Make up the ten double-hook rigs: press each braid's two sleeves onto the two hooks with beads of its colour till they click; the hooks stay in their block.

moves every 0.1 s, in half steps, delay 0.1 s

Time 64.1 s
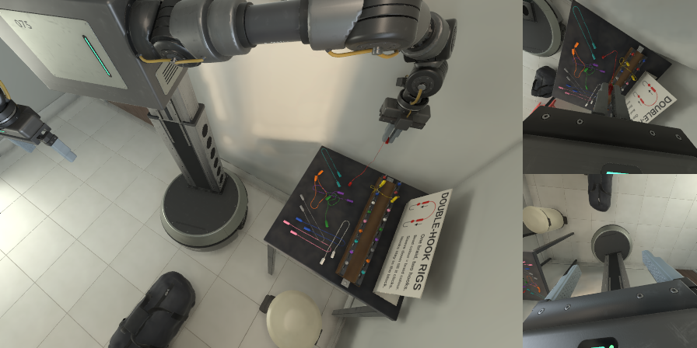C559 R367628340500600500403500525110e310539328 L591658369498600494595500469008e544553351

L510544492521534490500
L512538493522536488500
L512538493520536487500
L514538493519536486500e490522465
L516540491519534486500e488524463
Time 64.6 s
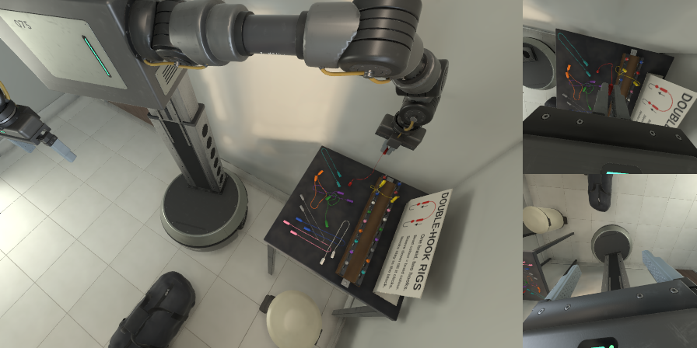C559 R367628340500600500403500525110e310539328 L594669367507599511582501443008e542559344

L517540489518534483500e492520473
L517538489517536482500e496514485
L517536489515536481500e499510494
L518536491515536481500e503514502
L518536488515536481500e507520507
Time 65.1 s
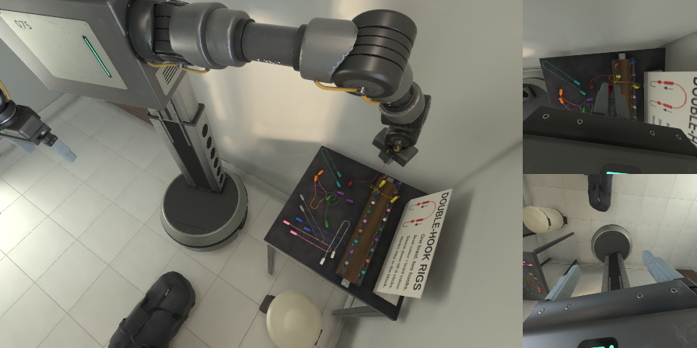C559 R367628340500600500403500525110e310539328 L598678365525595520562500422008e541563339

L518538488513536480500e512524518
L518536488512536479500
L519532489510534478500
L521530490508536477500
L521530490507536476500e516532534
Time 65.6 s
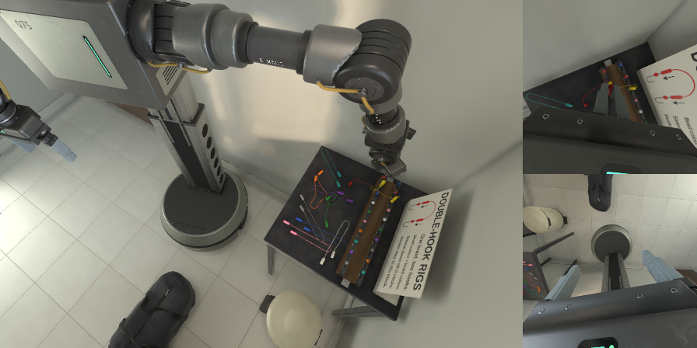C559 R367628340500600500403500525110e310539328 L603687362546587519536501407008e543569342

L519528489505536477500
L520528487504534476500
L522526488502536475500
L521526490502536475500
L519524489499536476500
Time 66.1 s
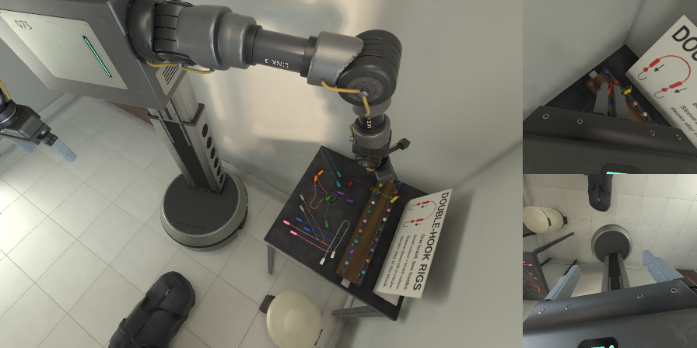C559 R367628340500600500403500525110e310539328 L608694359566575505507500400008e547578350

L521524490498536477500
L522524488497536476500
L522524488495536478500
L522522488493534478500
L523520491493532481500
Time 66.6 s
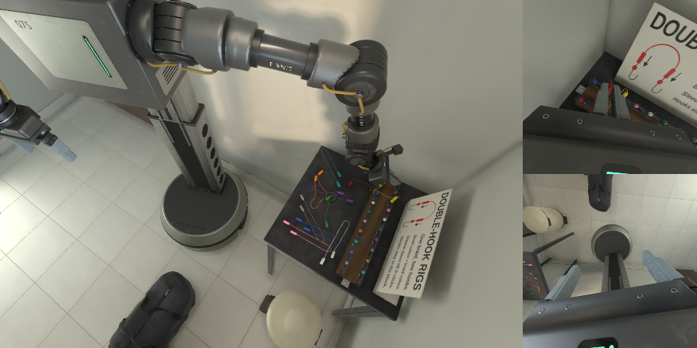C559 R367628340500600500403500525110e310539328 L614700356577562483478501402008e549590362

L524520489494522487500
L524520489496512492500
L517514489
L507506497
hold
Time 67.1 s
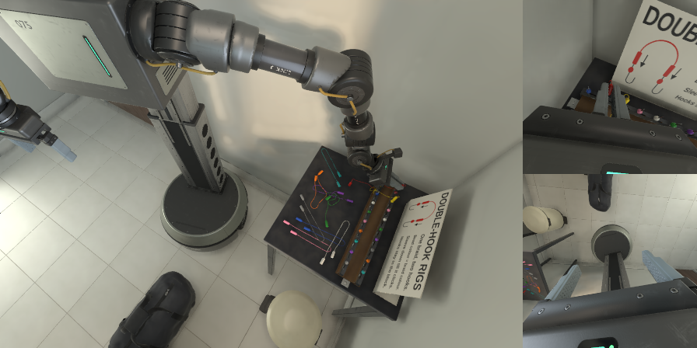C559 R367628340500600500403500525110e310539328 L619704354579554471466500406008e548602372

hold
hold
L500500500
L500504500
L500510500
L501512503
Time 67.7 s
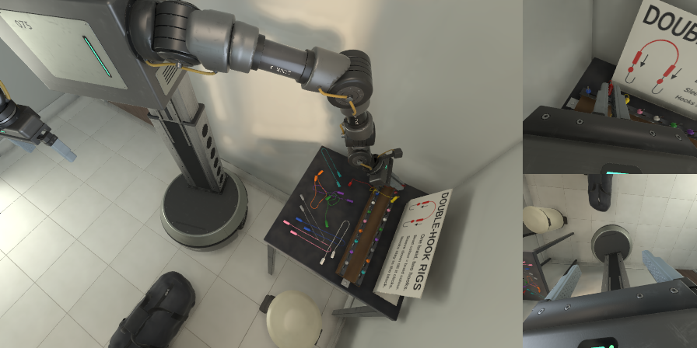C559 R367628340500600500403500525110e310539328 L619705354579554471465500406008e548603372

L501512503
L499512502
L498512499
L500512500
L499514502
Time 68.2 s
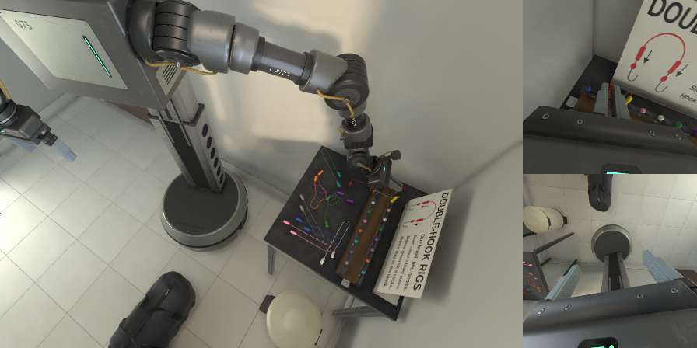C559 R367628340500600500403500525110e310539328 L619708354579554471465500406008e547606374

L497514501
L497520501
L498524499
L498528499
L497534501
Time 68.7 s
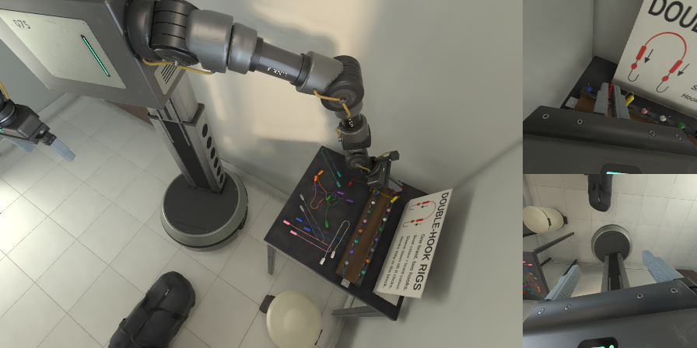C559 R366628340500600500403500525110e310539328 L619708354580552471466500406008e546609375

L497534501
L496534499
L498526496
L497522498
L497516498
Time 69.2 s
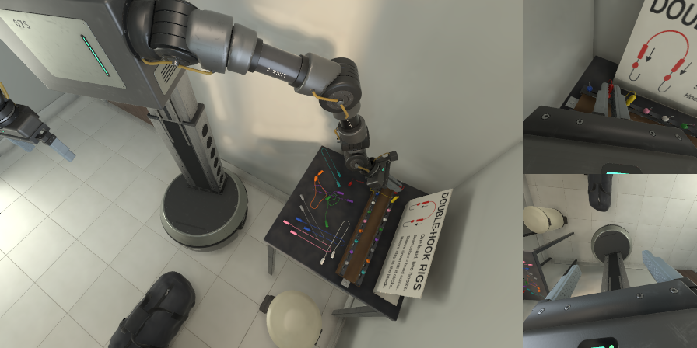C559 R366628340500600500403500525110e310539328 L619709355581551471466501406008e546611376

L497512498
L497510498
hold
hold
L497492498
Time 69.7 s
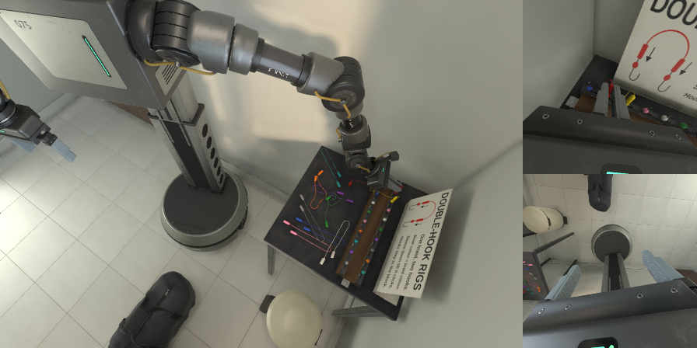C559 R367628340500600500403500525110e310539328 L619709355580553471466500406008e546609375

L497478498
L499476497
hold
hold
hold
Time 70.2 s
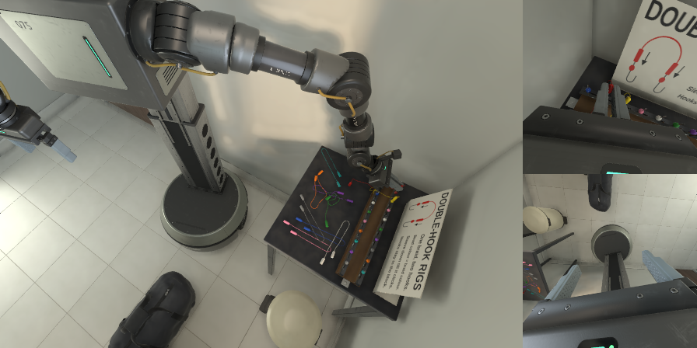C559 R367628340500600500403500525110e310539328 L619706354579554471465500406008e548604373

L500498500
hold
hold
hold
hold
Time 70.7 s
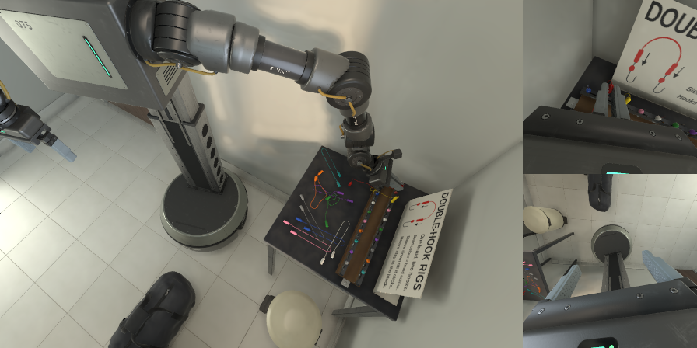C559 R367628340500600500403500525110e310539328 L619706354579554471465500406008e548604373

hold
hold
L502506501
L503510499
L503512499
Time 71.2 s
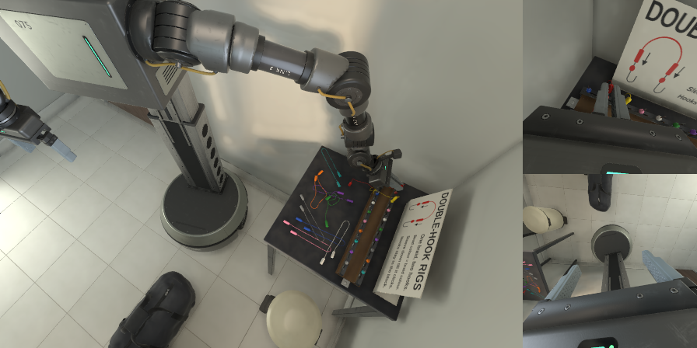C559 R367628340500600500403500525110e310539328 L619706354579554471466500406008e548604373

L501510498
L499512502
L499512502
L500512500
L500512500
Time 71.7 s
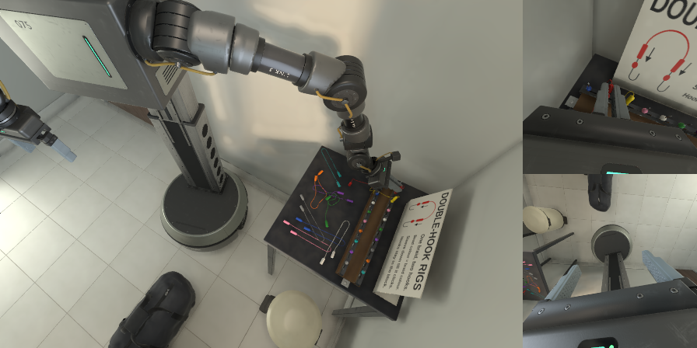C559 R367628340500600500403500525110e310539328 L619709354579554471466500406008e547608375

L499514502
L497516501
L497518501
L498522499
L500522500
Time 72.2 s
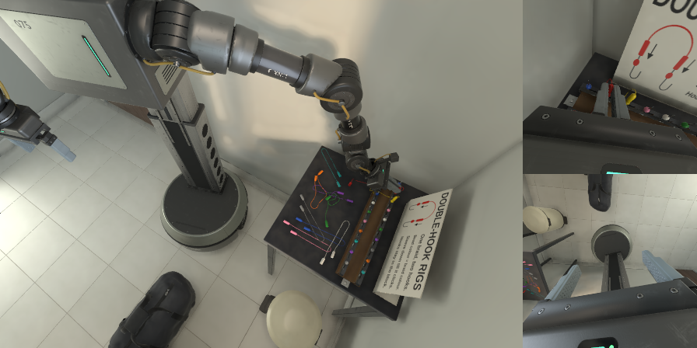C559 R367628340500600500403500525110e310539328 L619711354579553471466500406008e546611376

hold
L497514501
L497508501
L498504499
L498500499
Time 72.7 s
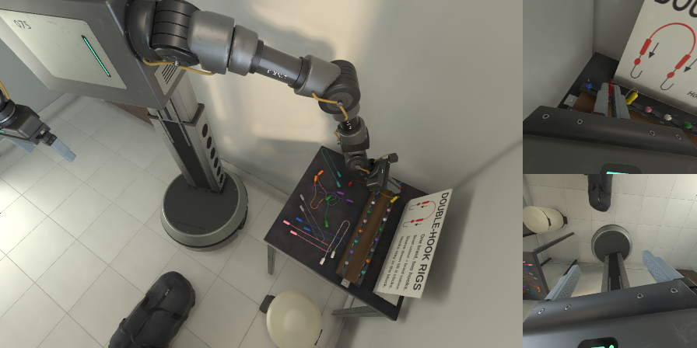C559 R367628340500600500403500525110e310539328 L619711354580553471466500406008e545613377

L498498499
hold
hold
hold
hold
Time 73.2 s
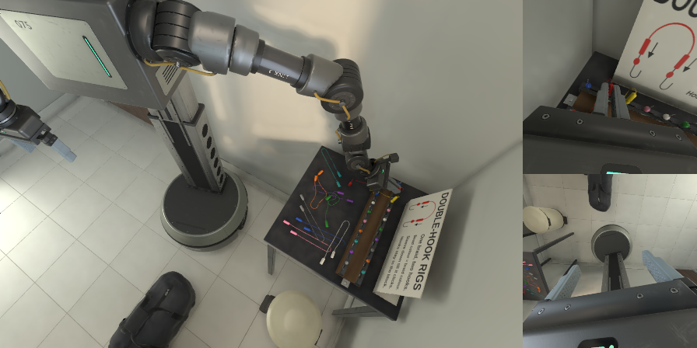C559 R367628340500600500403500525110e310539328 L619711354579554471466500406008e546611376

L500500500499500502510
hold
L500500500500500500500
hold
L500498500
L493492503501498503500
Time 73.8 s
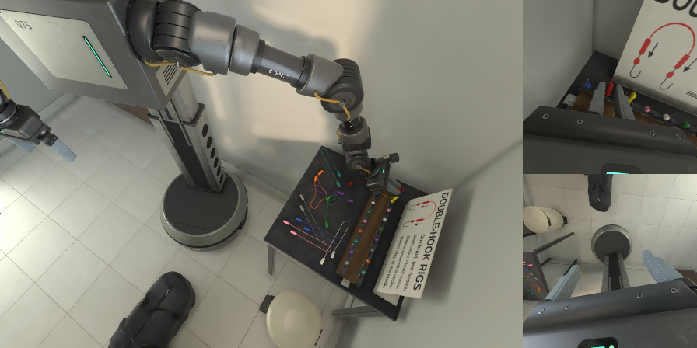C559 R367628340500600500403500525110e310539328 L619711354579554471466500406018e546611376

L483480508501492506500
L465470513503486509500
L450462517504478512500
L437462519505472518500
L430464519504468519500
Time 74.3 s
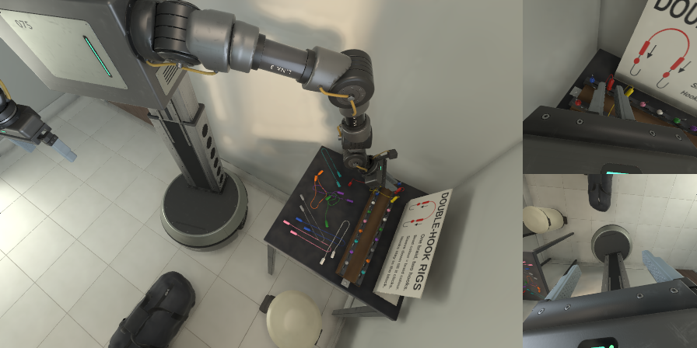C559 R367628340500600500403500525110e310539328 L614706357578559478473499404018e549600370

L425472520503468521500
L424478521503468521500
L421488517503466521500
L422496516500466522500
L425508512500466522500
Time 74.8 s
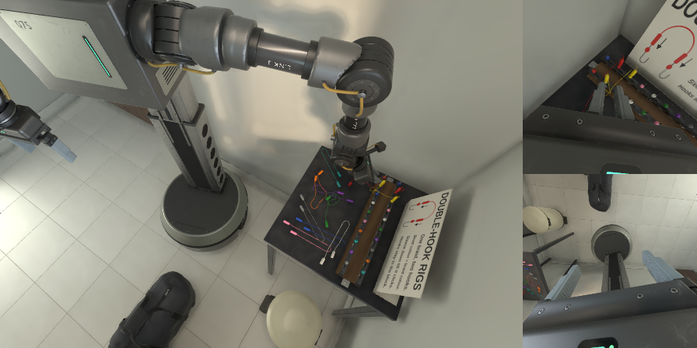C559 R367628340500600500403500525110e310539328 L596700361570572499499499400018e548584355

L428514510498466521500
L432522505497466522500
L439528505496468521500
L450532503496470521500
L461534501495470518500
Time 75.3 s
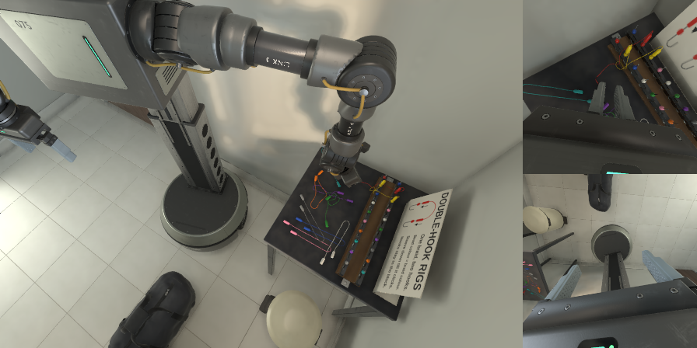C559 R367628340500600500403500525110e310539328 L579704363555583514526499404018e547582352

L475530498496476514500
L483528501496484509500
L490520501498492506500
hold
hold
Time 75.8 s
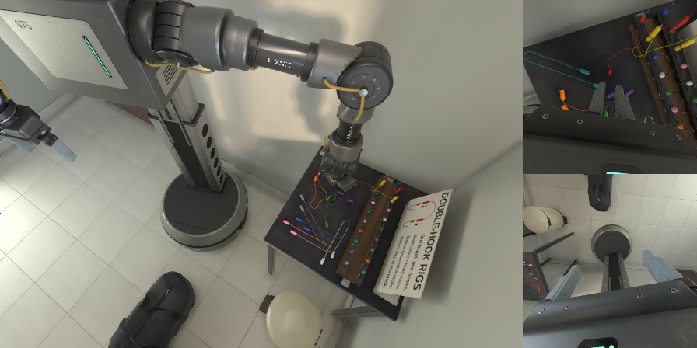C559 R367628340500600500403500525110e310539328 L573711363542588520543500410018e548586356

L500500500
hold
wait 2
L504506501502500494505
L508512503504500486500
L511522505510500478500
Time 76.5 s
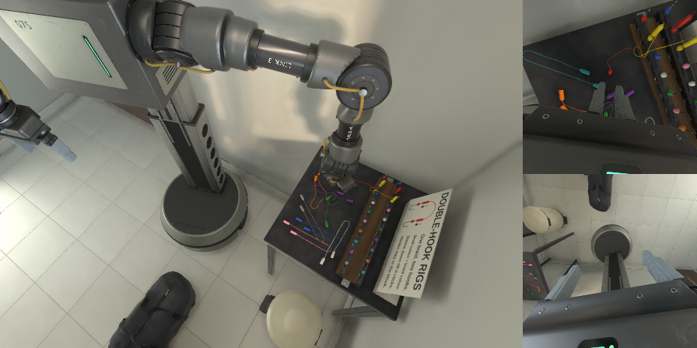C559 R367628340500600500403500525110e310539328 L573712363544587521543500410023e548587356

L513526506513500473500
L514528507515500469500
L516526508515500467500
L516524508515500467500
L514522507515500467500
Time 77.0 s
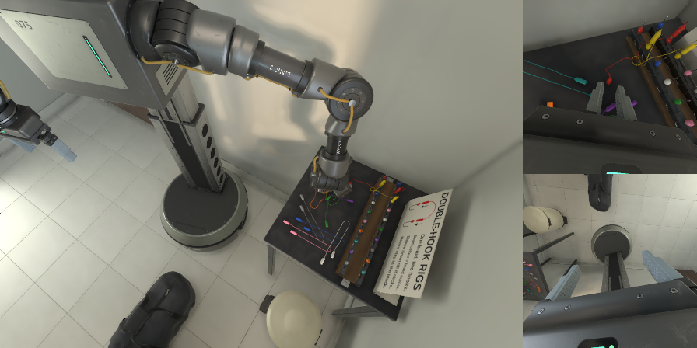C559 R367628340500600500403500525110e310539328 L577718365563572529543499410023e546606365

L512520508517500468500
L513518506514500471500
L518516509509500479500
L524516511
L518510509501502496500
